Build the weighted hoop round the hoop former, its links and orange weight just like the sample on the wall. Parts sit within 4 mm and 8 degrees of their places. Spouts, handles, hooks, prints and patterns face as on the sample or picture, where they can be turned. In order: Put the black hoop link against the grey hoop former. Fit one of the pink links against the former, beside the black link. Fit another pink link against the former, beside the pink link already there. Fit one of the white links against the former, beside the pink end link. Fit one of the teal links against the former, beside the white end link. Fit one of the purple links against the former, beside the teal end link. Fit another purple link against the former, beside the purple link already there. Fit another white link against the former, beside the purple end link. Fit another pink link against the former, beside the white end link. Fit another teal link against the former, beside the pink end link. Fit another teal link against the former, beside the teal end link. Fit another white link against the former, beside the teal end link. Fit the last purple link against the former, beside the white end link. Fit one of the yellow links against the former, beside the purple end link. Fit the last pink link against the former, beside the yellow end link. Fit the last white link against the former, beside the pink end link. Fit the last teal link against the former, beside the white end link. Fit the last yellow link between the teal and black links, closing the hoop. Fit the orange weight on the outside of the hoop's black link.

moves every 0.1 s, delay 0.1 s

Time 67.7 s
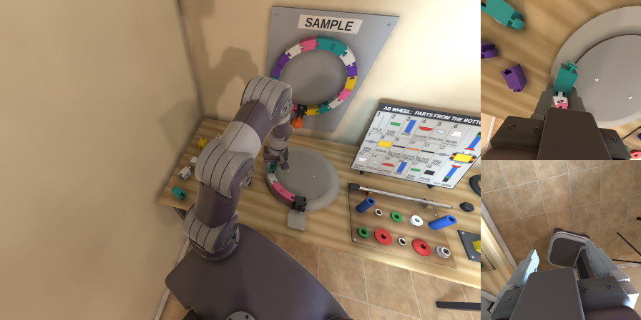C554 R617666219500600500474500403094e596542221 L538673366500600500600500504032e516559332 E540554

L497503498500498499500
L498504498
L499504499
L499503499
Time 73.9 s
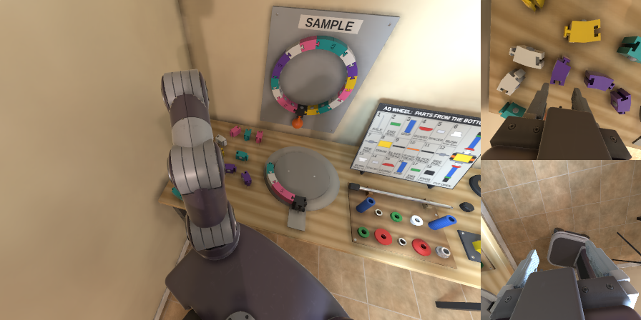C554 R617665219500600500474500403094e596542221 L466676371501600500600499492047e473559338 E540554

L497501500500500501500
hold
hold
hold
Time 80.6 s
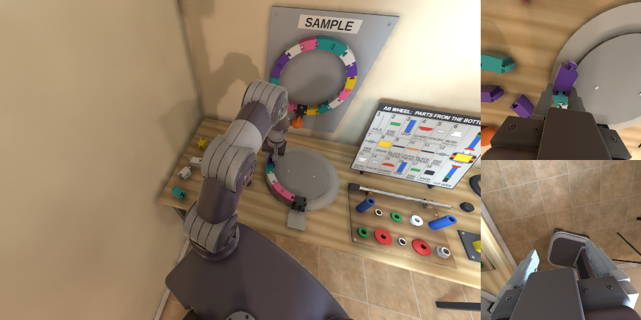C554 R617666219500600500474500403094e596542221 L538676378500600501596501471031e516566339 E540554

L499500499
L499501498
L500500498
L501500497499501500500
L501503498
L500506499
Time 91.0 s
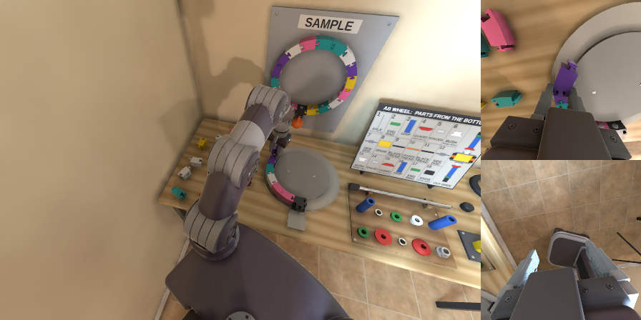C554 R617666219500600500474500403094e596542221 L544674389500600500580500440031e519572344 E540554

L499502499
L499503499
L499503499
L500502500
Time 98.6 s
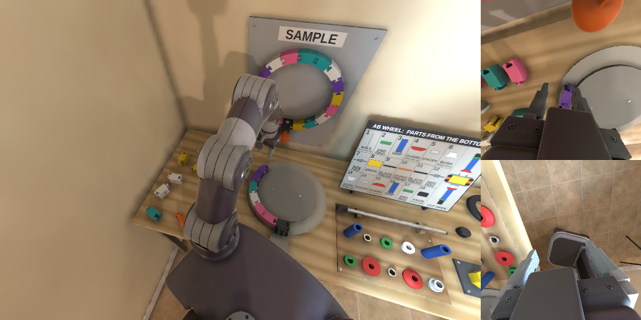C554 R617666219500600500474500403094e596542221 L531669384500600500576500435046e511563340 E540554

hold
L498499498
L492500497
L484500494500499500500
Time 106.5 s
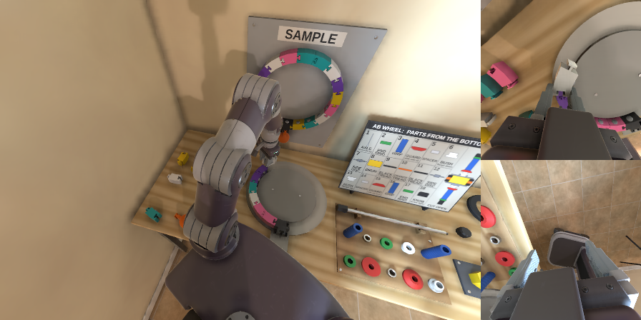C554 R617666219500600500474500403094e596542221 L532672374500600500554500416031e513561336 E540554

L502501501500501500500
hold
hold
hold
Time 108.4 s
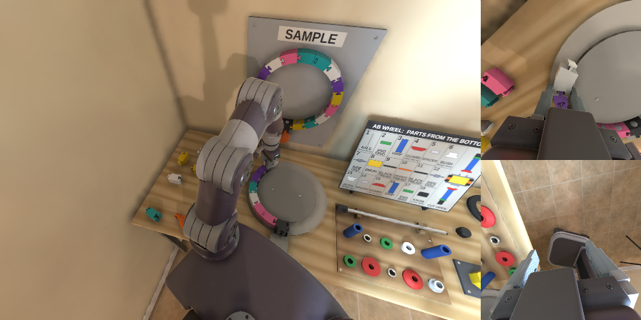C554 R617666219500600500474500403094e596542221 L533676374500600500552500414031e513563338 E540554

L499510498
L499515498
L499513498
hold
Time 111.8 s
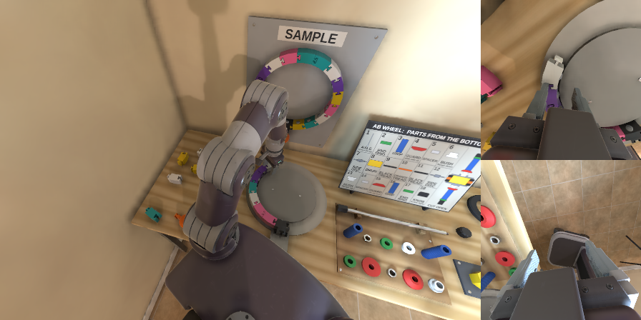C554 R617666219500600500474500403094e596542221 L534678369500600500556500417047e515563336 E540554

L466488521500478500500
L460490532500472500500
L458493540500467500500
L462496546500466500500
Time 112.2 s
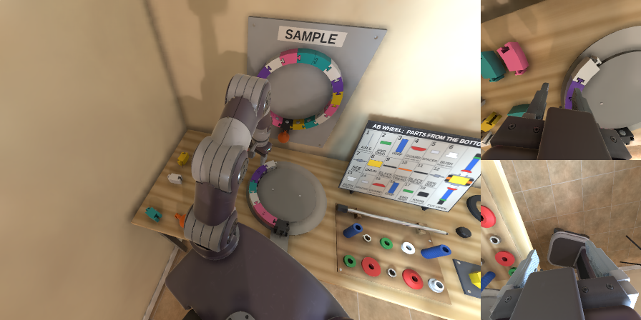C554 R617666219500600500474500403094e596542221 L518674382500600499584499445047e504563341 E540554

L470499548501468500500
L479503543501473501500
L486506536500478501500
L491507526501485500500
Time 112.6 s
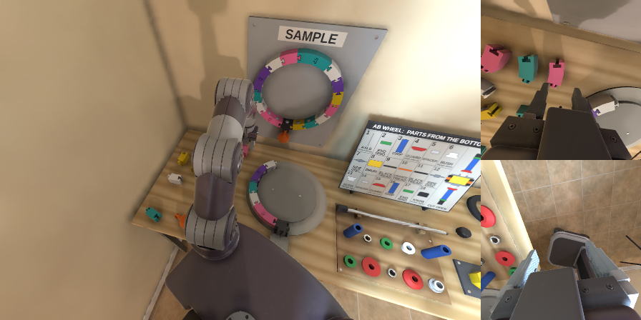C554 R617666219500600500474500403094e596542221 L509675400500600499599500483047e499571350 E540554

L495506516501491500500
L498504508
hold
L500499500501500500500
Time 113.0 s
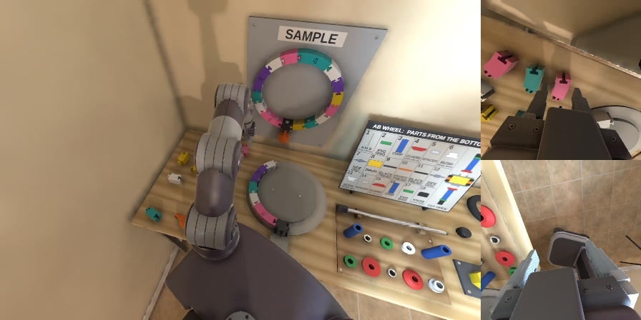C554 R617666219500600500474500403094e596542221 L507677405500600499600500491047e498575353 E540554

hold
hold
L502500505506500500500
L504501511513500499500
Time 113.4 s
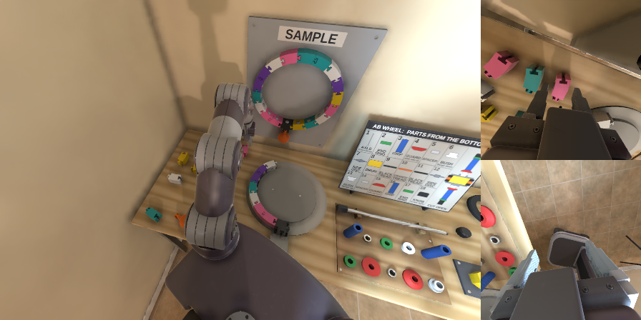C554 R617666219500600500474500403094e596542221 L507677405500600501600500491047e498575353 E540554

L503505508512500499500
L501510503
L500514500
L499513500
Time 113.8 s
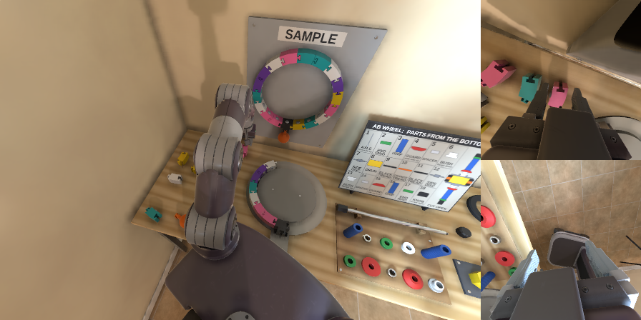C554 R617666219500600500474500403094e596542221 L509681408501599513600500491047e499576352 E540554

L499510499
L500507499
L500503499
hold
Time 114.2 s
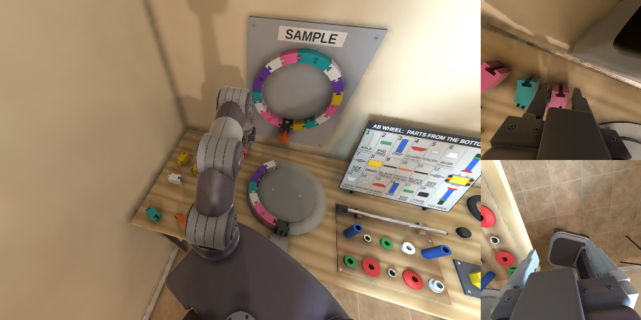C554 R617666219500600500474500403094e596542221 L509685408501599514600500491047e499578353 E540554

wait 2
L499499499501500500460
L500499499501500500460
L500499499500500500464
hold
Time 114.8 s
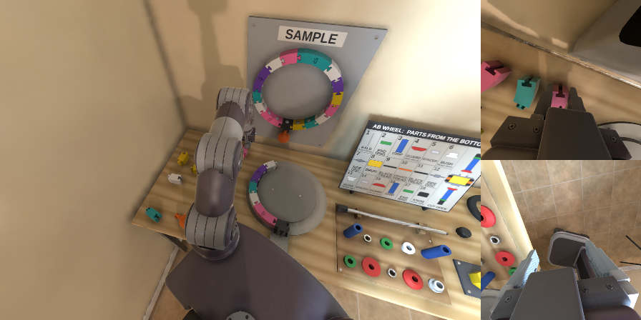C554 R617666219500600500474500403094e596542221 L509685408501599514600500491031e499578353 E540554

hold
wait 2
L499494500
L500487500
L500480499
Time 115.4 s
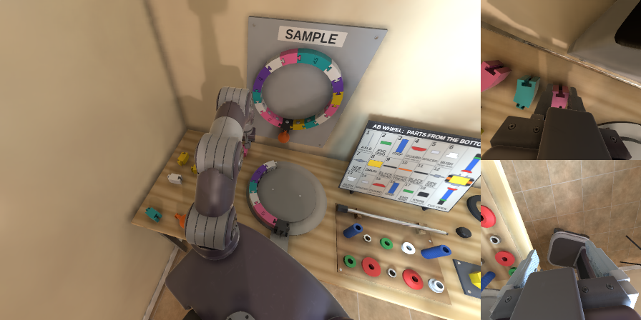C554 R617666219500600500474500403094e596542221 L509683408501599514600500491031e499576352 E540554

L500476498
L499475495494500500500
L499477489486499501500
L501484487488496501500
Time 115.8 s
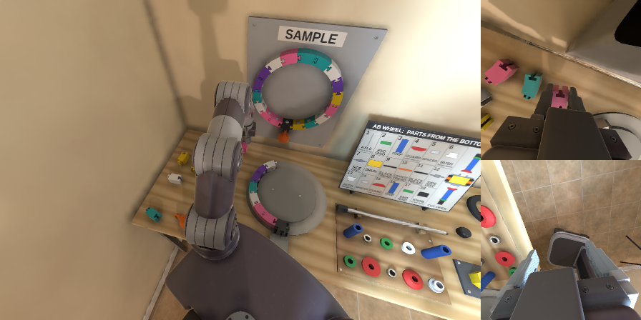C554 R617666219500600500474500403094e596542221 L508674407501600509600500491031e498571351 E540554

L503491488494492500500
L507494485498484500500
L511495480500477500500
L516496477500470500500
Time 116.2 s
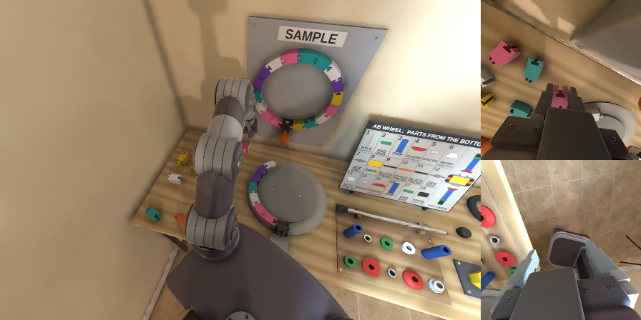C554 R617666219500600500474500403094e596542221 L511670401500600500600500509031e500568348 E540554

L520497475500464499500
L523498475499462499500
L524498476499461499500
L526499478499461499500
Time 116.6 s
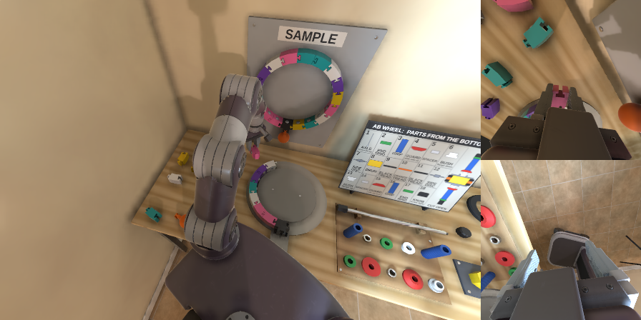C554 R617666219500600500474500403094e596542221 L520669391500600500582500557031e505563343 E540554

L527499481500461499500
L528499484500461499500
L530498486500461499500
L530499488499463499500
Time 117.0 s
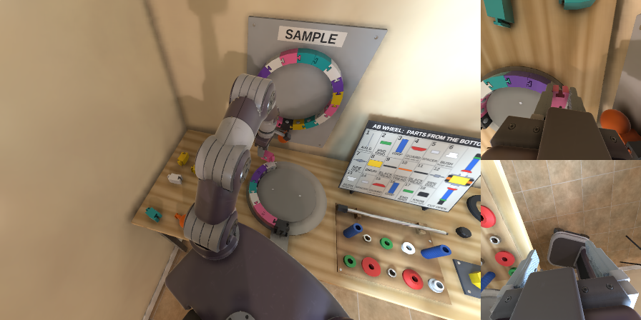C554 R617666219500600500474500403094e596542221 L530669384500600501544500590031e510562340 E540554

L529501491499466499500
L525503494500471499500
L520505496500477499500
L513505498500484499500
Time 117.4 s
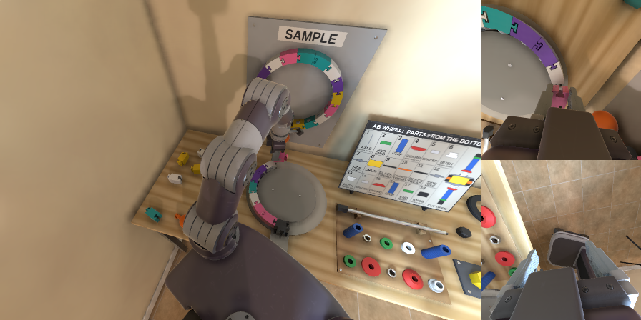C554 R617666219500600500474500403094e596542221 L543670380500600500491500600031e518565338 E540554

L507505498500491500500
L504502499500496500500
hold
hold
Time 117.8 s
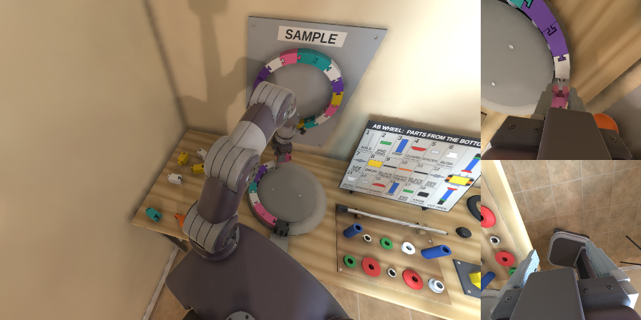C554 R617666219500600500474500403094e596542221 L547672379500600500479500598031e520566338 E540554

hold
L496500499499500507500
L493501498498500514500
L494503499498501511500
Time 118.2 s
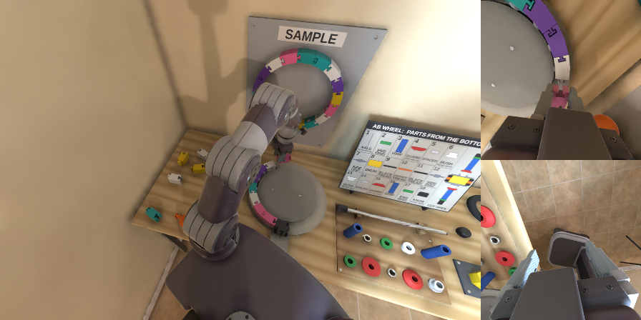C554 R617666219500600500474500403094e596542221 L545672379490599498479500598031e523568338 E540554

L496505499
L497504499
L498503499
L499503499
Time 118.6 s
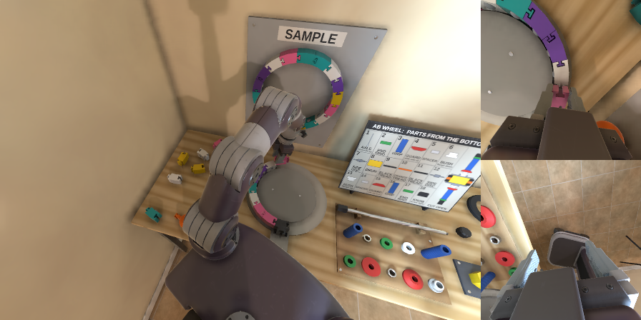C554 R617666219500600500474500403094e596542221 L544674379486599497480500598031e524570339 E540554

L499503500
L499502500
hold
hold
L500501499
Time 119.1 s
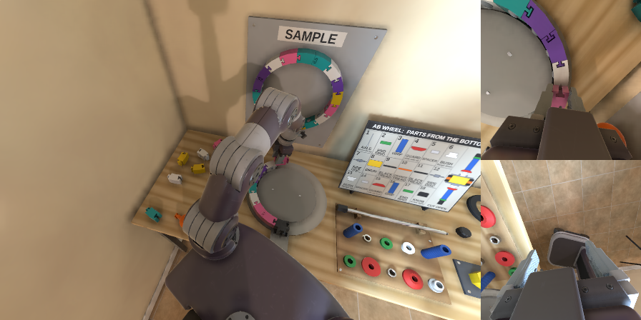C554 R617666219500600500474500403094e596542221 L544675379486599498480500598031e524571339 E540554

L501504499499500501500
L501510499
L500515499
L500512498
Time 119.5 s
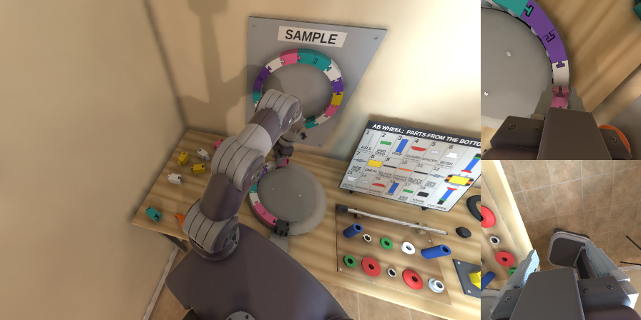C554 R617666219500600500474500403094e596542221 L545678379485599497480500598031e525574341 E540554

hold
hold
L500505499
hold
L500499500500500500500
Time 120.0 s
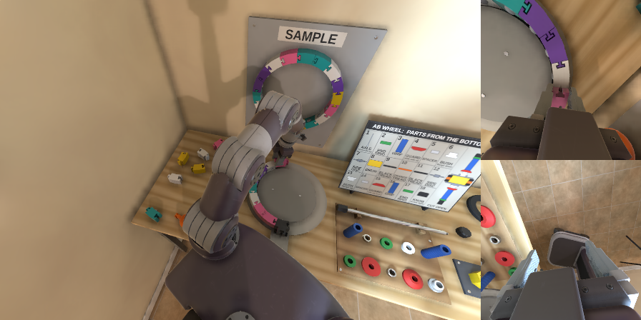C554 R617666219500600500474500403094e596542221 L545679379485599497480500598031e525574341 E540554

hold
hold
hold
hold
L499499500500500500515
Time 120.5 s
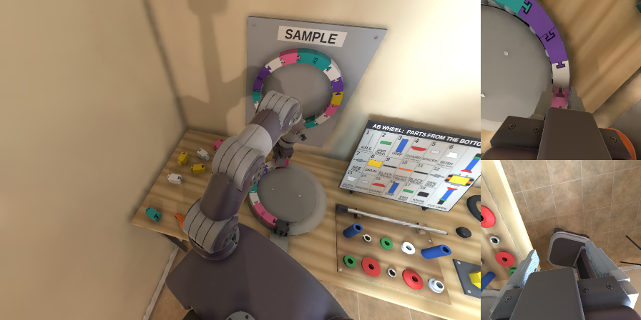C554 R617666219500600500474500403094e596542221 L545679379485599497480500598031e525574340 E540554

hold
hold
hold
L500496499501500497500
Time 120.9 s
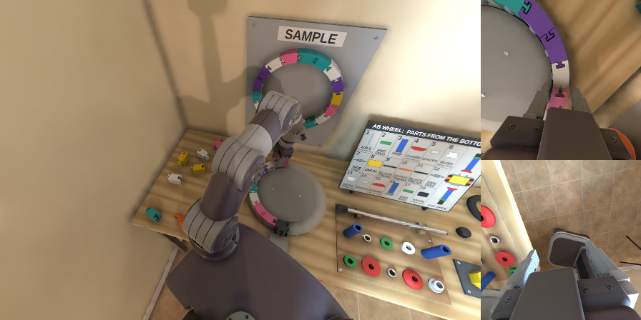C554 R617666219500600500474500403094e596542221 L545679379484599497480500598046e525574340 E540554

L502486499502500489500
L502480496503500485500
L502488485502500490500
L502501477
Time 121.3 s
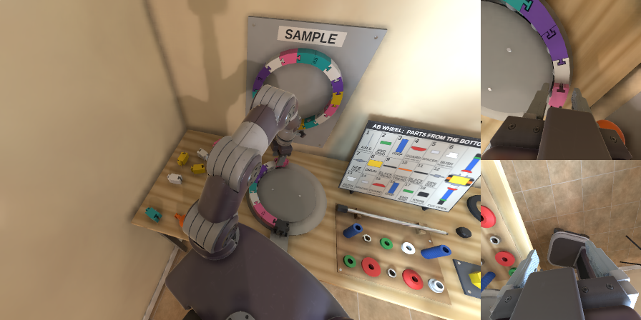C554 R617666219500600500474500403094e596542221 L546673378499600500480499598046e520566337 E540554

L502509484
L500512494
L499514499
R499499500 L498515500
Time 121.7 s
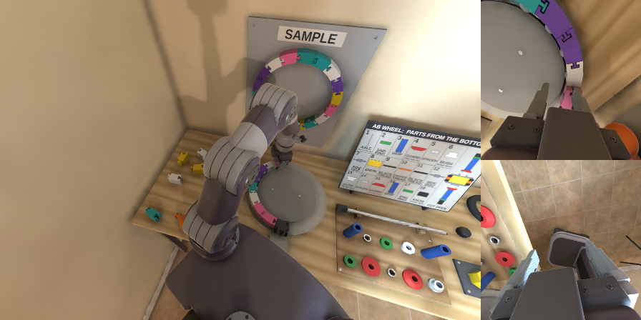C554 R617666219500600500474500403094e596542221 L547677373500600500480499598046e521567336 E540554

L498517499
L499515500
L499511500
L498509499
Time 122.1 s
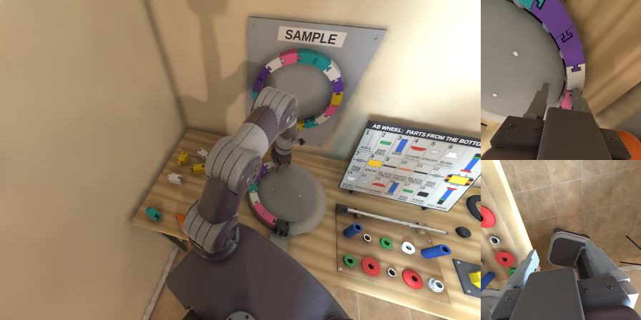C554 R617666220500600500474500403094e596542221 L547681373500600501480499598046e522570338 E540554

L498509499
L498507499
L498500499
L496492499
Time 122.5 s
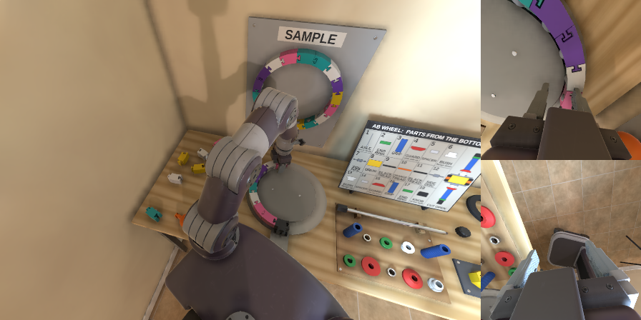C554 R617666220500600500474500403094e596542222 L547681373500600502480498598047e522569338 E540554

L489488499499501500500
L480486498500502500500
L467487495500504500500
L455488494499506500500
